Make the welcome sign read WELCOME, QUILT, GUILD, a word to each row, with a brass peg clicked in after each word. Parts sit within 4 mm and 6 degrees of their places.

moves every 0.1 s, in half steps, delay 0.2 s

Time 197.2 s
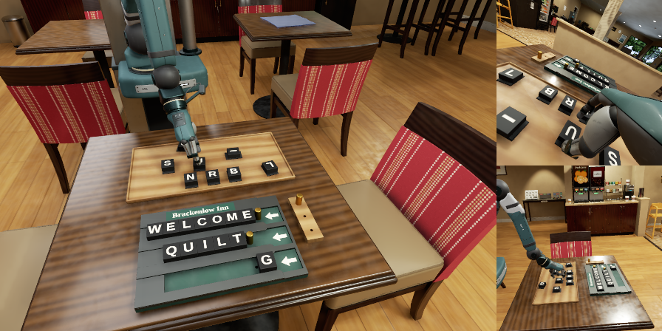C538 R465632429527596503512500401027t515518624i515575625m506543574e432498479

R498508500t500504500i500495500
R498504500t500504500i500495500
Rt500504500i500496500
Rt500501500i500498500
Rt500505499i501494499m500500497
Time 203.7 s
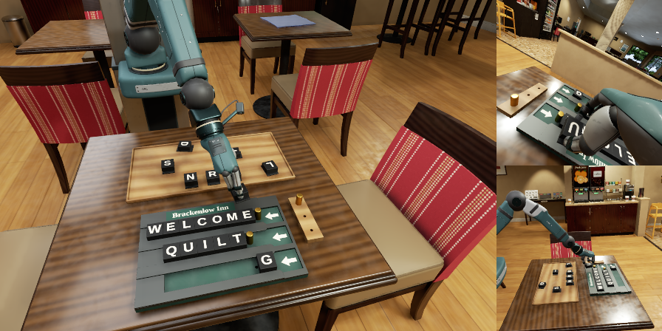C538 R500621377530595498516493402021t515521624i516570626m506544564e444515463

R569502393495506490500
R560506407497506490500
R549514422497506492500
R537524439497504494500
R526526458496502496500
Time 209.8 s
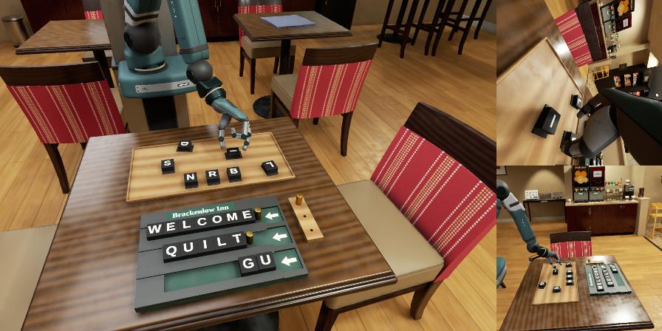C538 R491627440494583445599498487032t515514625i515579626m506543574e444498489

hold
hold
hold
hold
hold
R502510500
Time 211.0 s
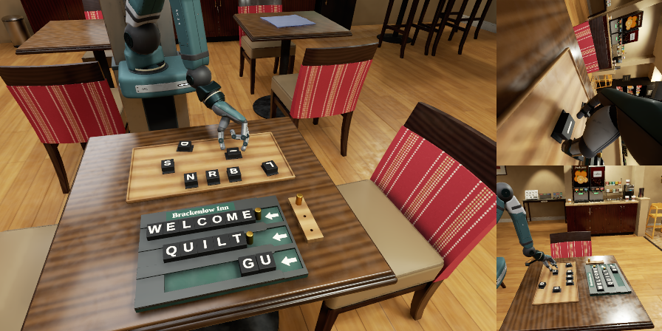C538 R491633443496582442600500493031t515515625i515578626m506543574e450502485

R500504500t500504500i500495500
R500502500t500499500i500498500
Rt500502499i500493499m500500499
Rt501505499i501492498m500500497
Rt501506499
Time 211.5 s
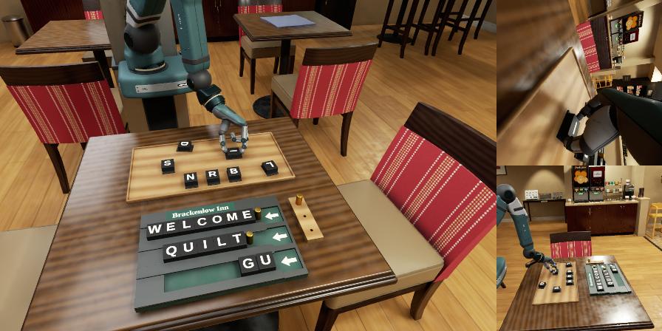C538 R491635443496582442600500493023t515520624i515572626m507543573e451503484

Rt501508499i501493499m500500497
Rm500500497
Rm500500497
R500500500504504498500m500500497
R500500498510508499500
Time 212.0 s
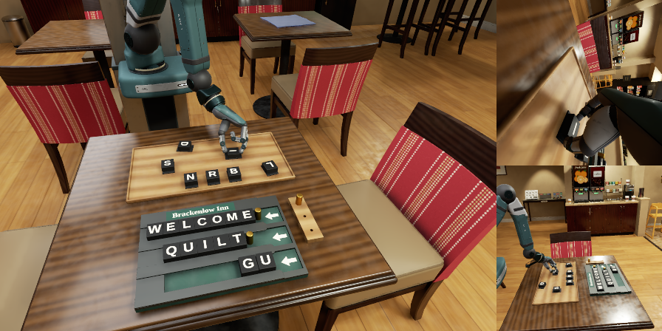C538 R491635443496582442600500493021t515521624i515571626m507543569e451503484

R500500496518516497500m500500497
R502498494526524496500
R501498492535536491500
R501498492541548487500t501507499m500501499
R499498492544556482500
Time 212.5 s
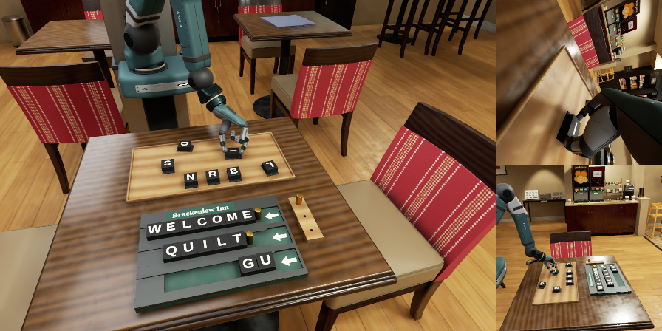C538 R491635443490591460597499475021t515521624i515571626m507543565e448501485

R499498490544562478500
R497500490540568473500
R495500492537570469500
R490500495531568464500
R490502497527566462500
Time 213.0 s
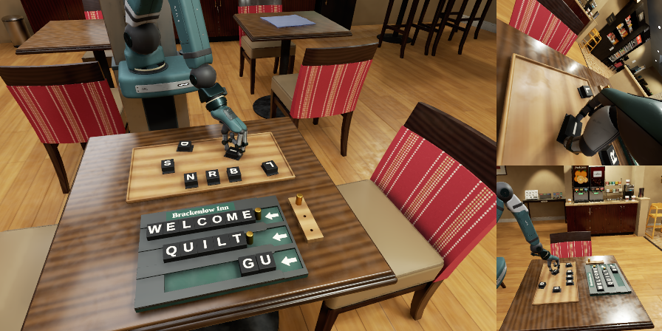C538 R491635442498600497573499431021t515521624i515571626m507544564e446501484

R492502497521554464500
R492502497515542469500
R494502498508528479500
R496500498503516486500
R501486492500508494500
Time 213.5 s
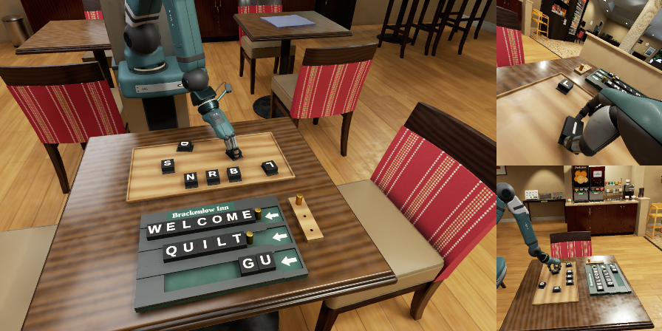C538 R490635442531595510532500405021t515521624i515571626m507544564e445502481

R505470482500504498500
R511450463500504498500
R517440445498506498500
R525442422498508498500
R530456404498510498500
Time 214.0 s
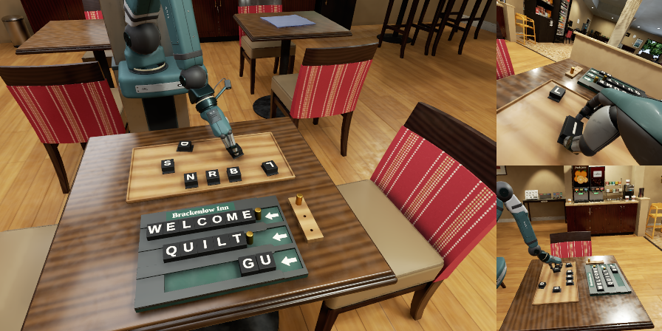C538 R492628437536593509525499403021t515521624i515570626m507544564e441498485

R536474383498512496500
R539490367496512496500
R542498359496512496500
R542500355494510496500
R542500355494510496500
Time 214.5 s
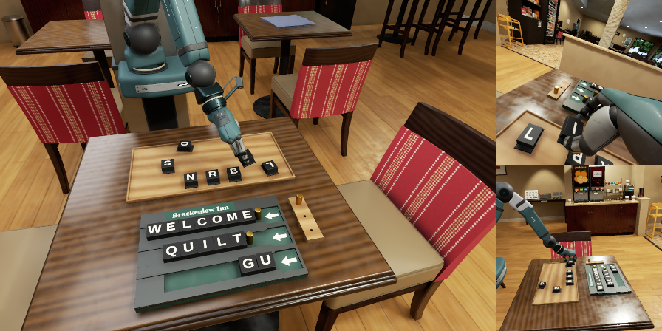C538 R502620408539592504516497401021t515521624i515570626m507544564e443504475

R540500353494510496500
R542502355494510496500
R540502359494508496500
R537504373494506496500
R531508390494506496500
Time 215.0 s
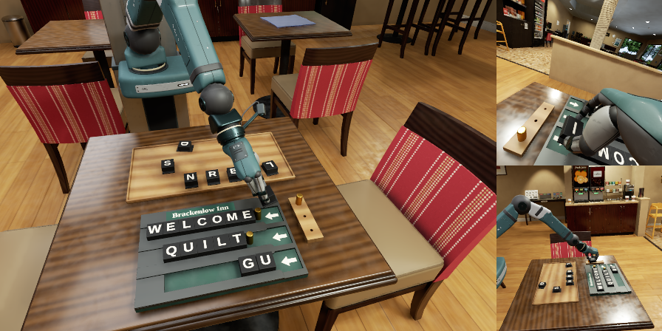C538 R515619367543590497507494400021t515521624i515570626m507544564e450523458

R523522412496506496500
R518532431
R512534453496502498500
R508528471
R503516486
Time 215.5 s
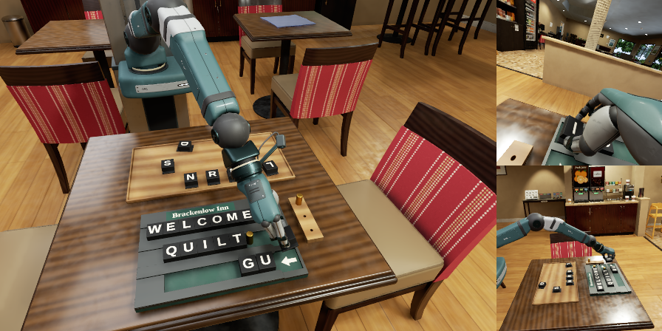C538 R521624347544590494503492400021t515521624i515570626m507544564e453545448

R500506494
hold
hold
R498510500498498502500
R498518500496496504500
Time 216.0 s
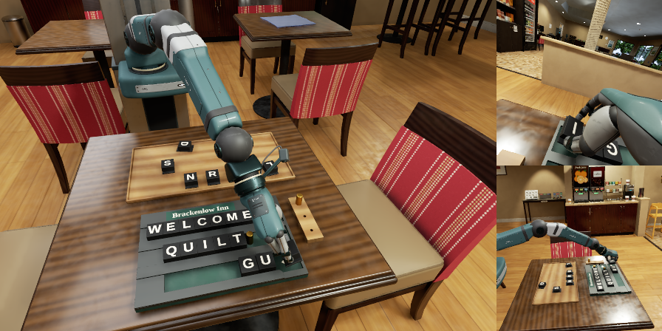C538 R521627344545589493503491400021t515521624i515570626m507544564e454549447

R498520500
R500516502
R500510502
R500506504
R500502504502500502500
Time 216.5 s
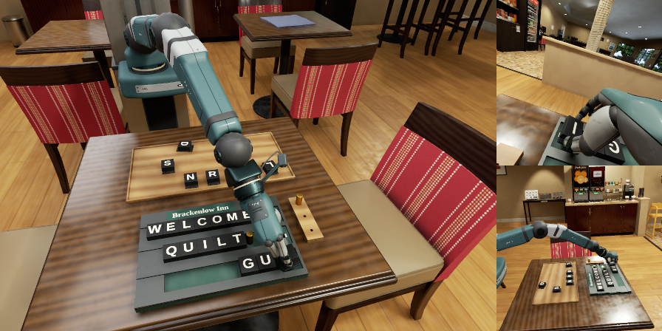C538 R521631344544590492505489401021t515521624i515570626m507544564e454551446

R500500504504500502500
R500502500510500505500
R502504496513500507500
R504506494513500507500
R506508497512500505500
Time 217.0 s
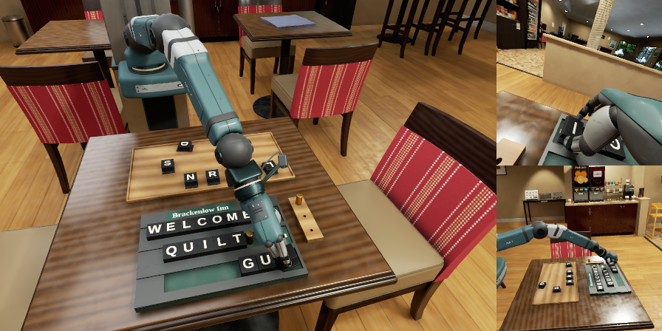C538 R521632345541591496505494400021t515521624i515570626m507544564e454554446

R506506499
R506506500498500498500
R504506500
R504506502496500498500
hold
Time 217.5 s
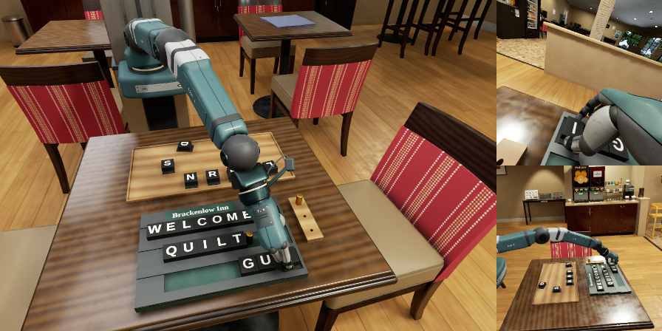C538 R523633345539592501505499400021t515521624i515570626m507544564e455559445

hold
hold
R502502500t500503499i500497499
R502500500t499500500i500500501
Rt500498500i500502500
R500502500500498502500t500496500i500504500
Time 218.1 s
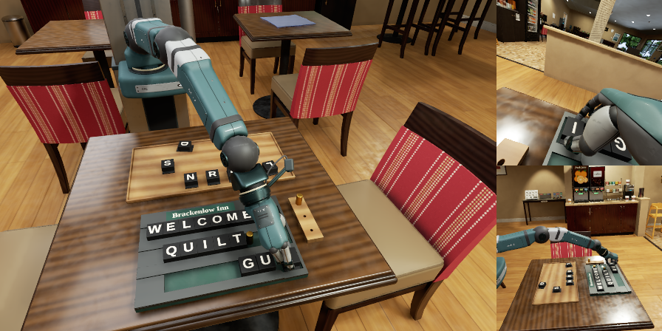C538 R523634345540592500505498400022t515521624i515571625m507544564e455558445

R500498500499492508500
R502492498499484516500t500498500i500503500m500500502
R504488498500478522500t500500501m500499505
R504490500500478522500t500506500i500494500m500499510
hold
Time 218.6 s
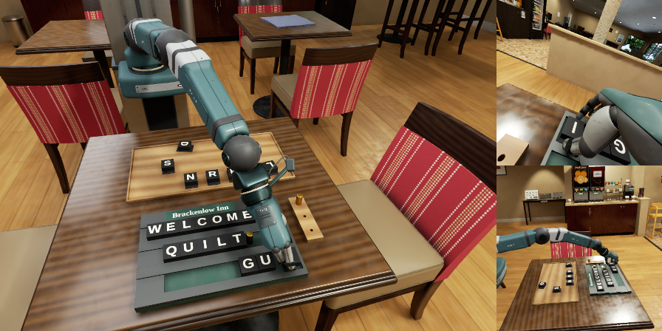C538 R523633345532595502513498401028t515517624i515575626m507544565e456563445

R500500500500496504500t500506500i500494500
Rt500501500
Rt500504499i500494498m500501499
Rt500507499i501492498m500500497
hold
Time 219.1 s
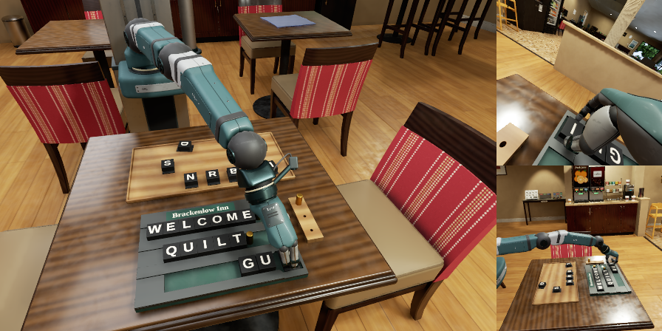C538 R523632345525597505521500402021t515521624i515570625m507544574e456568445

Rt500507499i501492499m500500497
Rm500500497
Rm500500497
hold
Rm500500497
R494500500
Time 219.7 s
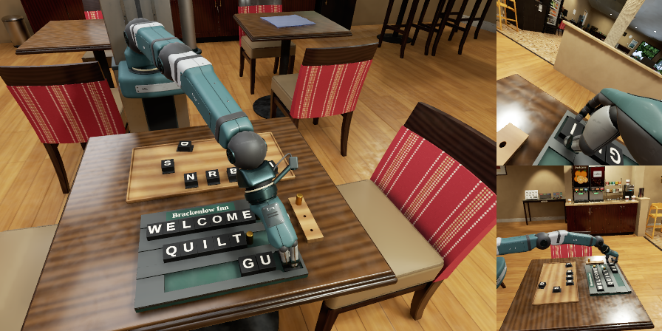C538 R523632345525597505521500402020t515522625i515570626m507543568e456568445

R488500497500500502500
R486502497m500501498
R484502497500500502500
R472502494500500504500
R459502491500500504500
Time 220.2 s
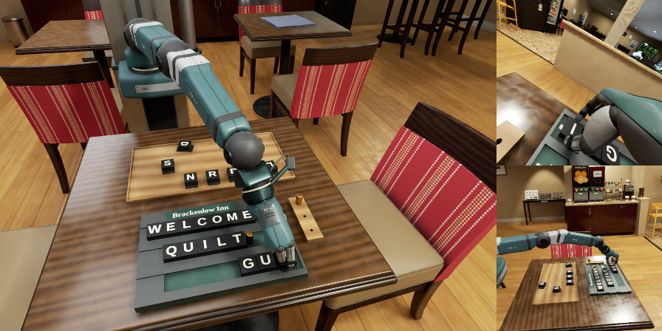C538 R521632344524597505521500402020t515522624i515570626m507544565e455565444

R457502490500500504500
R463502491500500504500
R470502494
R478502496500500502500
R486502497
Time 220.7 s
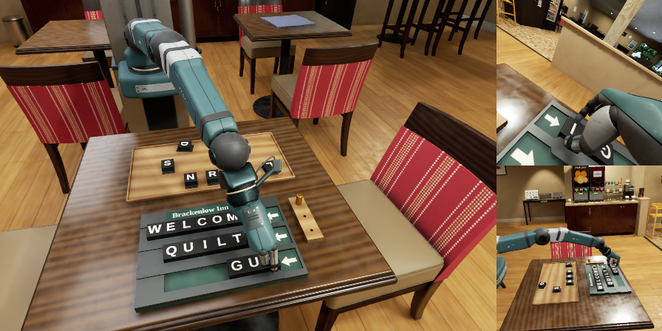C538 R511632342520598504521500402020t516522624i515570626m507544565e452559443

hold
hold
hold
R502502500t500503499i501496499
Rt500501500i500499500
R502492500t500498500i500502500
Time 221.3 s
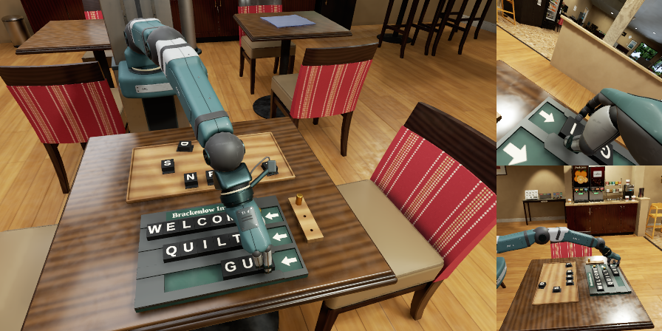C538 R510632342520598504521500402021t516521624i515570626m507544565e451558443

R502482504t500496500i500504500
R503470516t500491500i500510500m500500502
R503464534500498498500t500494500i500508500m500499505
R505472559m500499507
R507486581500498496500
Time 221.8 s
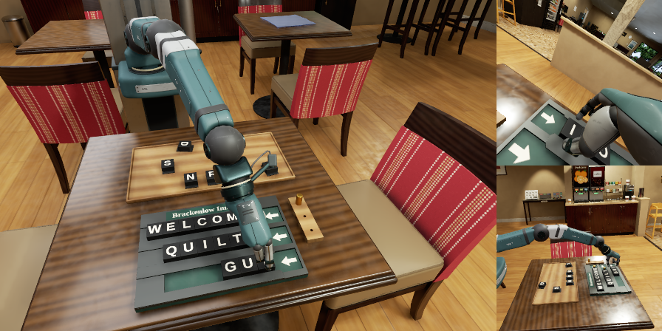C538 R510626347520598504522500402032t515514624i515579626m507544568e451549445

R511494607500498494500m500500504
R514498628502496494500
R512502642502494494500
R514504648504492494500m499500501
R514502650504492494500t500501500
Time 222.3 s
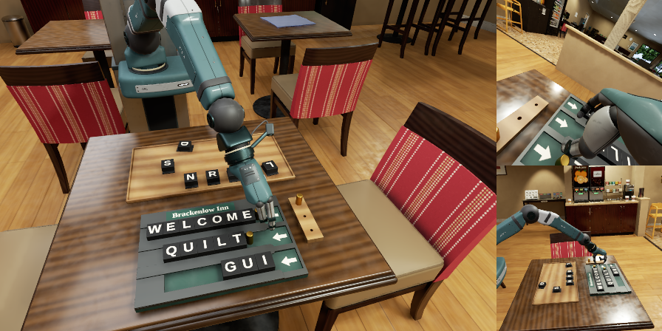C538 R513625377526597505525498403033t515514624i515580626m507543573e451524458

R516502650504492494500m500500501
R516504642504490494500
R515504630504490494500
R513508609504492496500
R511510589504492496500
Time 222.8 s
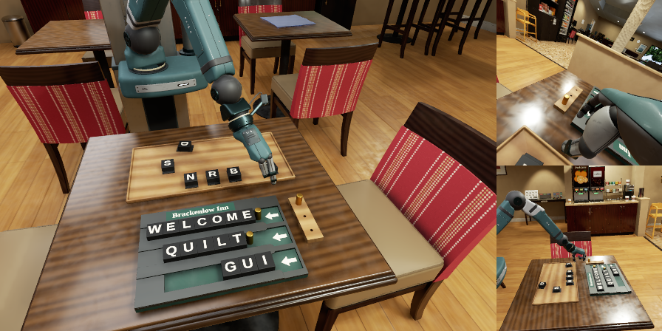C538 R516625409530595509532499405032t515514624i515580626m506543574e451509474

R511512561
R509510539502496498500
R504506518
hold
R502500502
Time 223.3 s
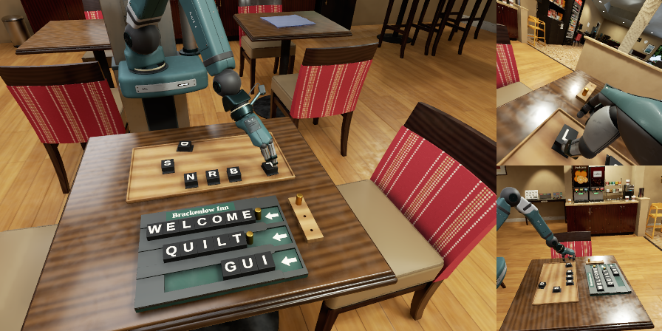C538 R518628424532594511536499407032t515514624i515580626m506543574e452507479

hold
hold
hold
R500510500
R500520500i500499500
R502526500500498502500t500505499i500495499m500500499
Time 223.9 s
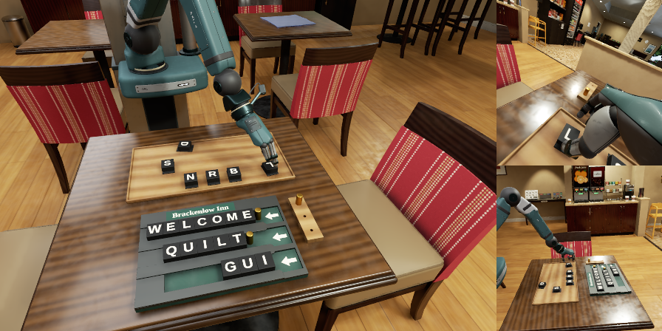C538 R518628424532594512536500407032t515514624i515580626m506543574e453507478

R502526500t500504500i500496500m499500500
R500520500t500504500i500496500m500500499
R500514500t500503500i500496500m500500501
R500508500t500504500i500495500
Ri500495500
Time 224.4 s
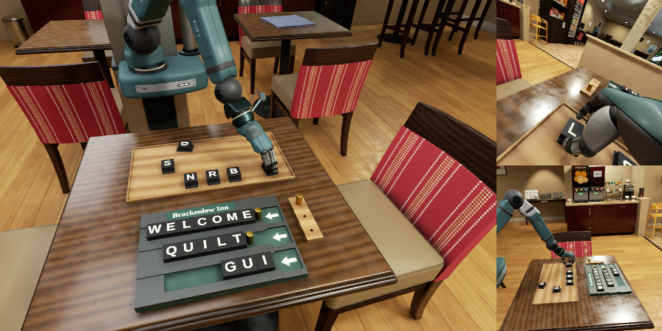C538 R518634424531594512537500407025t516519624i515575626m506543574e455511476

Rt500504500i500495500
Rt499500500i500498500
Rt500504499i501495499m500500498
Rt500506499i501493498m500500497
Rt500508499i500493498m500500497
Rm500500497
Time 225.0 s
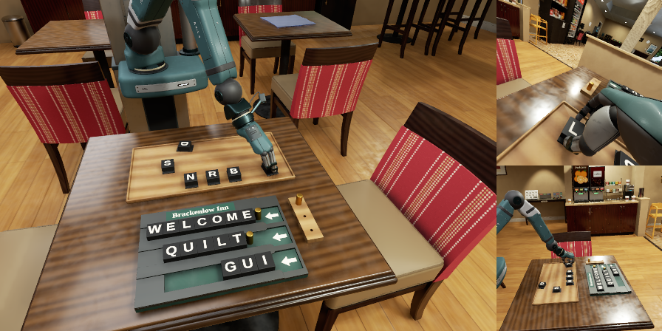C538 R518634424531594512537500407021t516521624i516571626m506543574e455511476

Ri500494499m500500497
R500502500498494506500m500500497
R502502500495484512500t500506499i501493499m500500497
R504502500490472521500
R506500502486462527500m500500497
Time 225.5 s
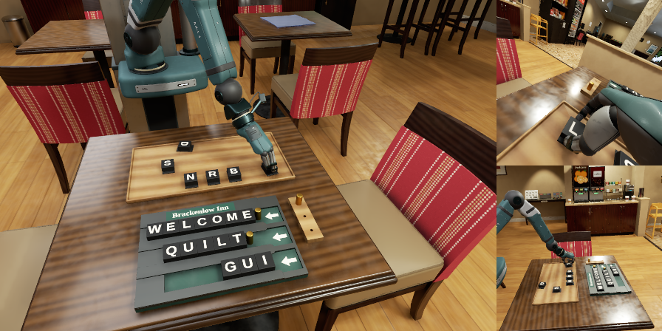C538 R518635424528595512539500408020t516522624i515571625m506543569e456511476

R506500502482456529500
R506502502480454526500
R506502502482462521500m500501498
R504502504487472513500
R502502502493486507500
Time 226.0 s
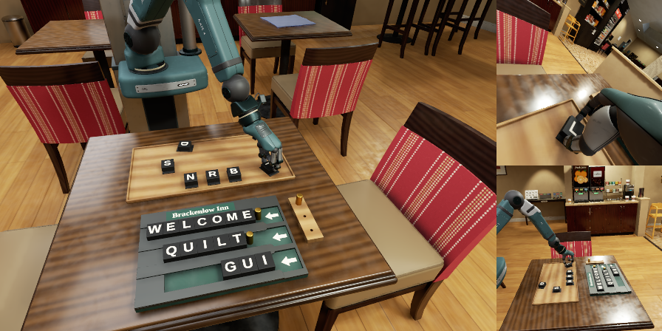C538 R519635424503600503569500427020t516522624i515570625m506543566e457511477

hold
R500502500500500500500
hold
Rt500505499i501495499
R500500500t500502500i500498500
R500498500t500499500i500501500
Rt500497500i500503500
R500496500500500500500t500495500i500505500
R500488500500496502500t500493500i500508500m500499504
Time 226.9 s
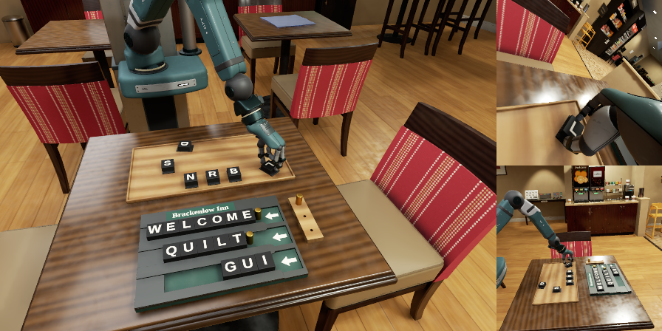C538 R519635424498600499575500434023t516520624i515572625m506544564e457511477

R502476500497490508500t500496500i500506500m500499507
R504466500497480516500m500499507
R506460500496472524500m500500506
R506470502497460532500t499500500
R506482502497448538500
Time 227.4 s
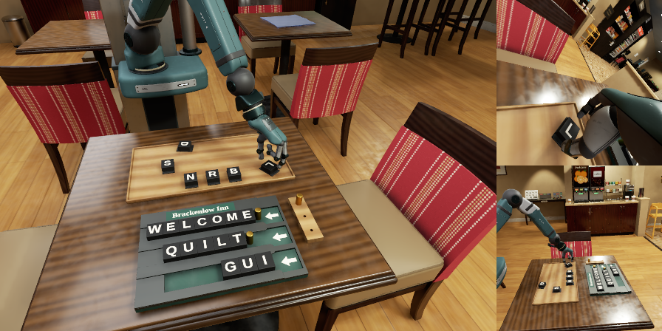C538 R519629424491600496581505442032t516515624i515579625m506543571e455508479

R508494505498434544500
R507500507500422548500m500500501
R505504506504410550500
R503504506510402549500
R501504506514396547500
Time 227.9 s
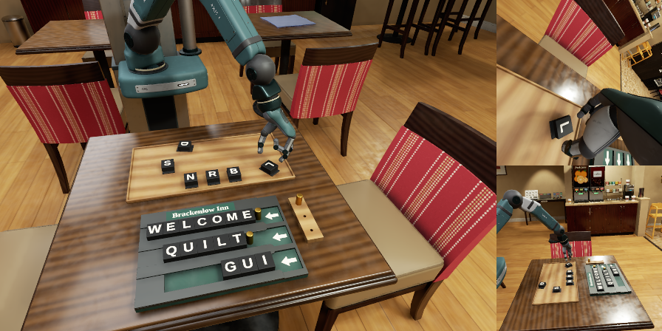C538 R519626425459588477591542501032t515514624i515579625m506543574e461513478

R500502506521394542500
R496500504527396538500
R496500504535396533500
R494500501540400527500
R494498500546404522500
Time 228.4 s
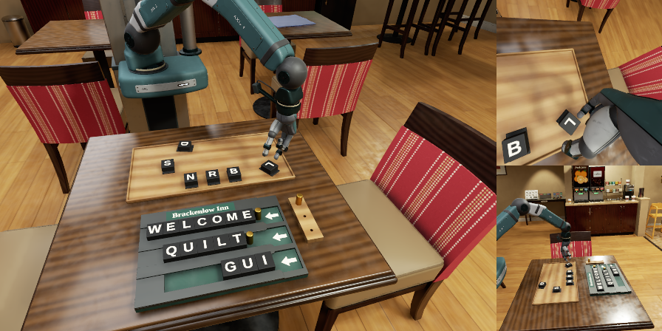C538 R519626425461580455541560569032t515514624i515579625m506543574e470527474

R494496498549412516500
R496498496551422512500
R498498496548434508500
R498500496542448505500
R500504498536460503500
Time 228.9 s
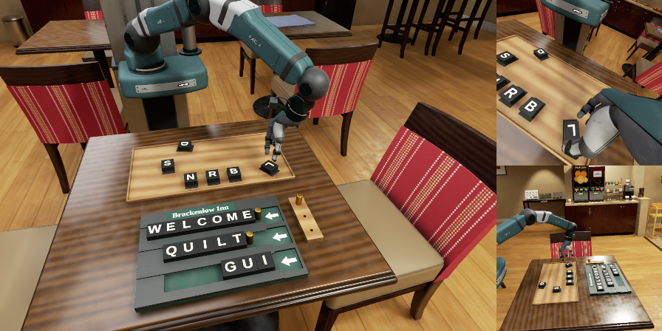C538 R519626425482594470460521589032t515514624i515579625m506543574e476544468

R500508498530468500500
R500510500520480500500
R498508500512488499500
R500506500
hold
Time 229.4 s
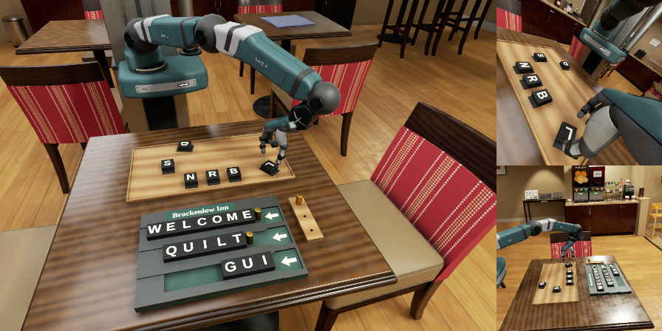C538 R519627425487598488439501579032t515514624i515579625m506543574e478557465

hold
hold
R500510500498504502500
R500520500498506504500t500501500i500499500
R500526500498506506500t500505500i500495500m500500499
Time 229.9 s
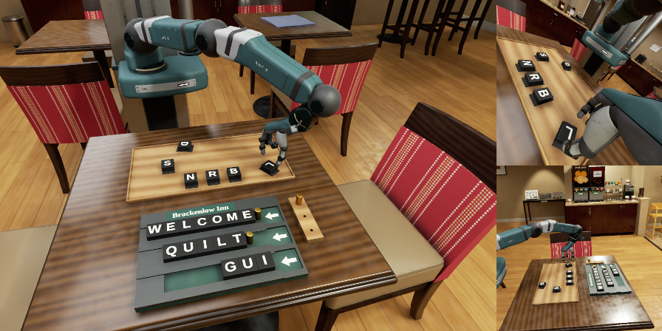C538 R519628425487598489439501579032t515514624i515579625m506543574e478559465

R500524500498506504500t500503500i500496500m500501500
R500520500t500504500i500496500m500500499
R500516500t500504500i500496500m500500501
R500510500500500500500t500504500i500495500
Rt500504500i500495500
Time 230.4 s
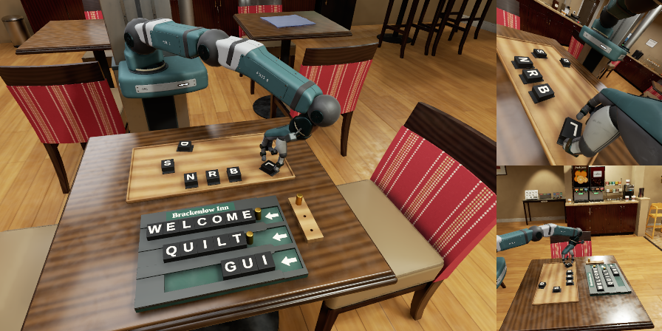C538 R519634425483598488441500581024t515520624i515573625m506543574e479565465

Rt500504500i500499500
Rt500503499i500497499m500500499
Rt501506499i501493499m500500497
Rt500505499
Rt500506499m500500497
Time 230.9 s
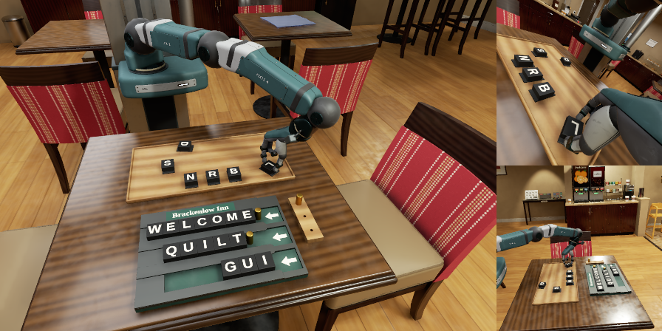C538 R519635425483598488441500581021t515522624i515571625m506543573e479565465

Rt500507499m500500497
R500498500m500500497
R500488500m500500497
R500474500
R500458500m500500497
R500450498498502500500
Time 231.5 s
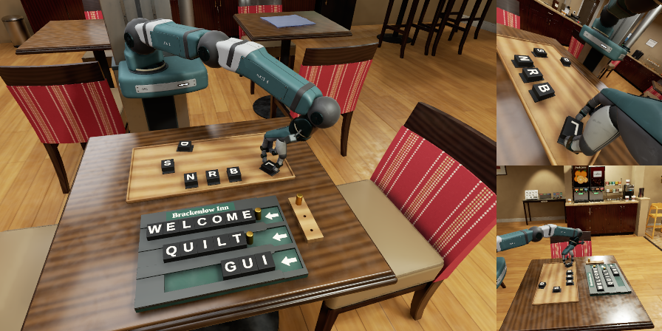C538 R519633425483598488441500581021t515522624i515571626m507543568e479564465

R501458492492508501500
R499472488488516501500m500501498
R502486480480524500500
R502496474474532500500
R503502466468542499500
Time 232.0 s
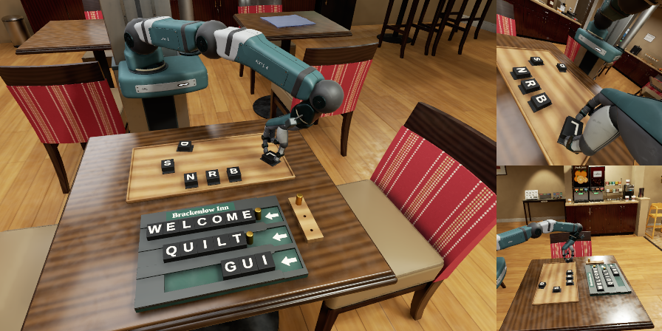C538 R519623423482597483448505585021t515522624i515571626m507544565e478557465

R505502458462552499500
R506500450458564499500
R507502442454574496500
R508502432452586492500
R508502424451596488500
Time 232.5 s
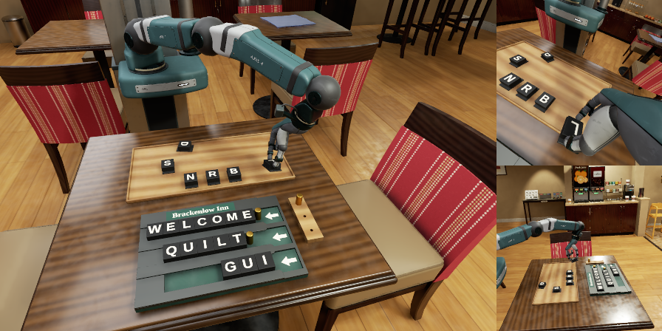C538 R520623411469588464491535593021t515522624i515571626m507544564e475557462

R509502416453606482500
R509502414458608478500
R507498412462610473500
R505496410467612467500
R504496408471612461500
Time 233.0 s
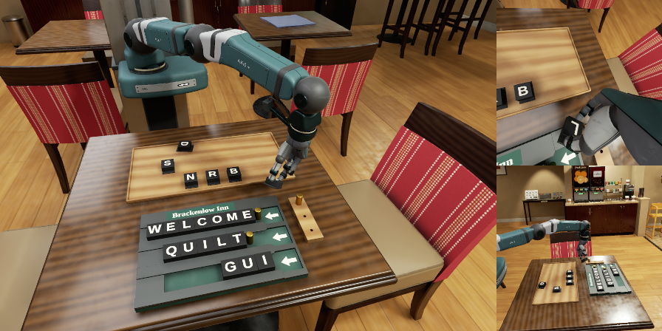C538 R521623389446580473571560536021t515522624i515571626m507544564e470560456

R502496408475610458500
R497496409480608452500
R495496413482604446500
R495496419487598443500
R492498425489590441500
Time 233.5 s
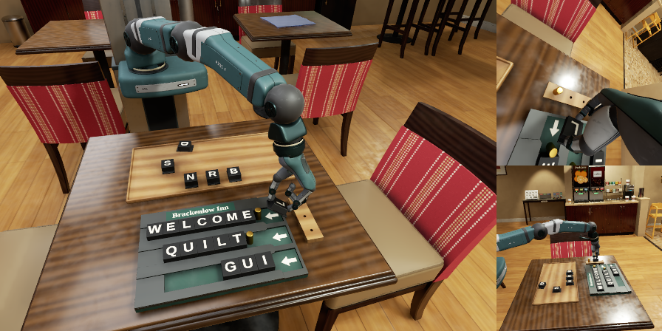C538 R521623370464593500582531453021t515522624i515571626m507544564e461552451

R491500433493576443500
R491500443494564447500
R492502451496554452500
R493504459495544457500
R495510467497534466500
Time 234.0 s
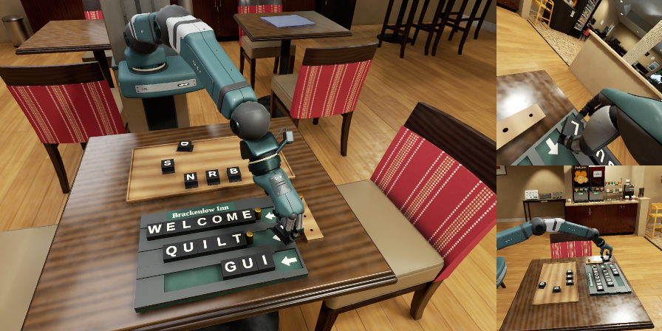C538 R522623352515599502536496407021t515522624i515571626m507544564e455546449

R494518475498526474500
R495520484499516482500
R497518490499510488500
hold
hold
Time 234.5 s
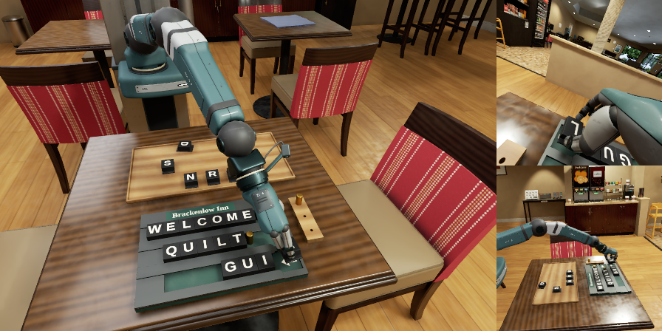C538 R522626345539592494510489401021t515522624i515571626m507544564e454549447

hold
hold
hold
R498510500500504496500
R498520500501506492500
R498522500
